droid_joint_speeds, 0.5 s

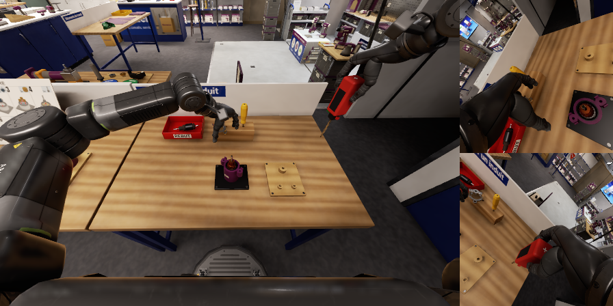R joints 96 65 -65 99 -96 86 -159, 485 -337 347, 0 0 -100, 98 22 0, 36, tips 16 20 124, 24 71 125, 6 71 125, -10 43 56, -22 41 51. L joints 86 31 -84 100 71 -61 28, 500 15 182, 1 -1 -100, -71 70 -1, 91, tips 15 7 124, 24 -99 126, 6 -100 126, -10 -40 66, -22 -39 60. Torso joints 367. Base. Head 0 50. Camera 72 -2 574, 64 0 -77, 0 -100 0

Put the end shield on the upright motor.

[0.01, 0.00, 0.00, 0.00, 0.00, 0.01, 0.00, 0.78, 0.003, 0.000, 0.000, 0.000, 0.000, 0.000, 0.000, 0.000, 0.000, 0.000, 0.000, 0.000, 0.000, 0.000, 0.000, 0.00, -0.29, 0.05, -1.03, 0.43, 0.11, -0.87, 0.00, 0.000, 0.000, 0.000, 0.000, -0.008, -0.002, 0.000, 0.000, 0.000, 0.000, 0.000, 0.000, 0.000, 0.000, 0.000, -0.003, 0.000, 0.000, 0.000, 0.00, 0.00]
